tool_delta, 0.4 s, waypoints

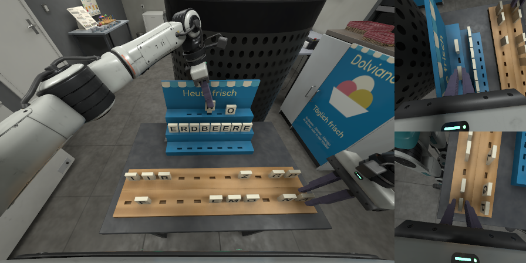R 349 446 127, -31 95 -1, -2 1 100, 28. L 52 317 441, 31 95 0, 1 0 -100, 11. Base. Head 0 48. Camera 1353, 0 74 67, 100 0 0

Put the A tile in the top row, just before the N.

R499500502500500500500 L501501501500500500489 B500500500 E500500
